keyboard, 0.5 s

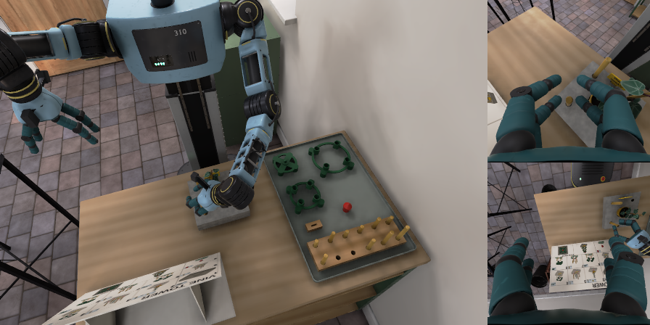R -442 506 453, 0 100 0, 99 0 16, 112, tips 19 -66 131, 19 66 131, -19 66 131, -19 -66 131. L -192 811 460, -61 71 35, 49 0 87, 21, tips 18 19 131, 19 -18 131, -19 -19 131, -19 19 131. Base. Camera 951, -5 81 59, 100 6 0

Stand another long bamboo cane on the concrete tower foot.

L> d32 r63 s6 q12 j1
